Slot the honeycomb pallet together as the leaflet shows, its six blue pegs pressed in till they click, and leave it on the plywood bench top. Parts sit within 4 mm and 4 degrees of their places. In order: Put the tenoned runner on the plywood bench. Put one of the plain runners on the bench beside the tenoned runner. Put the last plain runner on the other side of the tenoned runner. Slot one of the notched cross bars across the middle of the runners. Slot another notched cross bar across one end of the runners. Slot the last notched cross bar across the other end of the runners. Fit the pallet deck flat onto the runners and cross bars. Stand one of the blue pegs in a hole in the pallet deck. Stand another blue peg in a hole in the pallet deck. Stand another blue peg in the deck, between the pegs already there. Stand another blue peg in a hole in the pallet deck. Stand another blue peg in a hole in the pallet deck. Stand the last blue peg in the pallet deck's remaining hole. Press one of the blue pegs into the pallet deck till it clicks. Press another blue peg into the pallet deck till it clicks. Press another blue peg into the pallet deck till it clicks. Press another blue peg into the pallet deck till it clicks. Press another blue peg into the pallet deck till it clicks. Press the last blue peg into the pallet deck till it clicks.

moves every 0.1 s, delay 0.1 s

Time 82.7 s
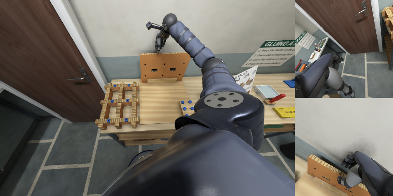C555 R519596424491600499494500600036t515521624i521573625m504572625r488573622l472575609e577573343 L367616235500600500561500421096t515512623i521394624m504394625r487393622l472396602e397532145 E462555

R500519500
R500517500
R500513500
R500509500
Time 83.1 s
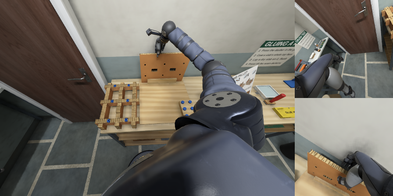C555 R519604424491600499494500600036t515521624i521573625m504572625r488573622l472575609e577576341 L367616235500600500561500421096t515512623i521394624m504394625r487393622l472396602e397532145 E462555

R499504500
hold
hold
hold
Rt500508500i500492500m500493500r500492500l500492500
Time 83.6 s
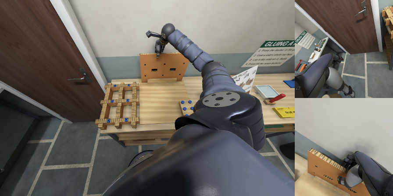C555 R519605424491600499494500600036t515521624i521573625m504572625r488573622l472575609e577576341 L367616235500600500561500421096t515512623i521394624m504394625r487393622l472396602e397532145 E462555

Rt500512500i500488500m500489500r500488500l500488500
Rt500511500i500488500m500489500r500488500l500488500
Rt500502499i500498499m500499500r500494500l500495500
Rt501515495i499492497m500497499r500496500l500496500
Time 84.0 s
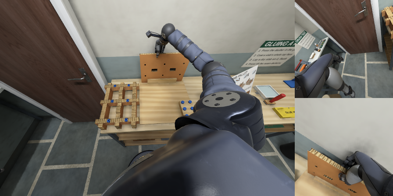C555 R519605424491600499494500600014t515532624i521561625m504562625r487561622l472562609e577576341 L367616235500600500561500421096t515512623i521394624m504394625r487393622l472396602e397532145 E462555

Rt503529488i499484494m500493497r500496500l500496500
Rt505537482i499479492m500489496r501494498
Rr501491497l501497499
R500495500t505535481i498479491m501491496l501497499
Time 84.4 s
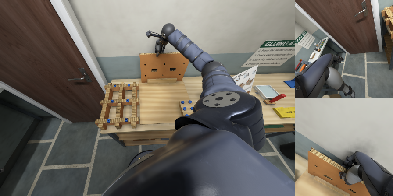C555 R519605424491600499494500600009t516536623i522559625m504560624r488560622l472560609e577576341 L367616235500600500561500421096t515512623i521394624m504394625r487393622l472396602e397532145 E462555

R500486500
R500478500
R501474500
R501473499500501499500
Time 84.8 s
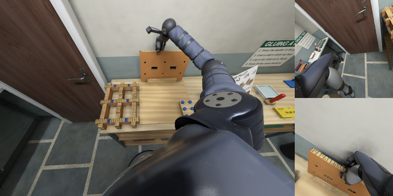C555 R519597424491600499494500600009t515536623i518559625m504560624r487559622l472559609e576574342 L367616235500600500561500421096t515512623i521394624m504394625r487393622l472396602e397532145 E462555

R500474499
R500476500
R500477500
R499480500i502477490m500492497
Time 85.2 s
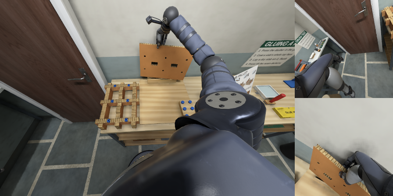C555 R519586424492600499494500600008t518538623i517561625m504559624r488555621l473557609e574570345 L367616235500600500561500421096t515512623i521394624m504394625r487393622l472396602e397532145 E462555

R500487500t501533483i502474489
R500493499
Rt499532483i496477489
R500498500t499531485i496481492m500493497
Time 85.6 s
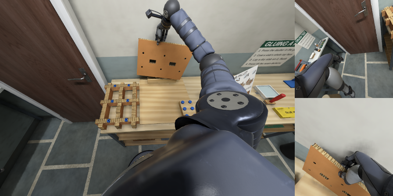C555 R519582424492600499495500600008t518536623i524559625m504559624r488557622l473557609e573569346 L367616235500600500561500421096t515512623i521394624m504394625r487393622l472396602e397532145 E462555

Rt498529486i496482492m500494497r500495498
Rt498527488i496483493m501495498
Rt498526488
Rt498525489
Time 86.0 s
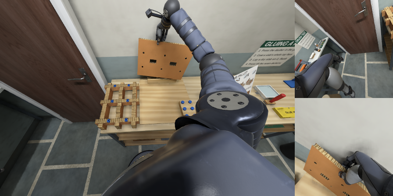C555 R519582424492600499495500600009t517536623i520560625m504559625r487557622l473557609e573569346 L367616235500600500561500421096t515512623i521394624m504394625r487393622l472396602e397532145 E462555

Re506493499
Rt498528487i500481492m500494497r501495498e510486499
Re510484499
Rt499529486i500480491e510484498
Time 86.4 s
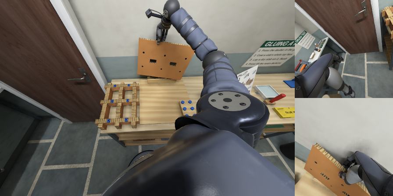C555 R519582424492600499495500600009t516536623i520560625m504559624r487557622l473557609e576564345 L367616235500600500561500421096t515512623i521394624m504394625r487393622l472396602e397532145 E462555

Re509485498
Re507485499
Rt499531485i501479491e506485499
Rt499532484m500493497e507484498
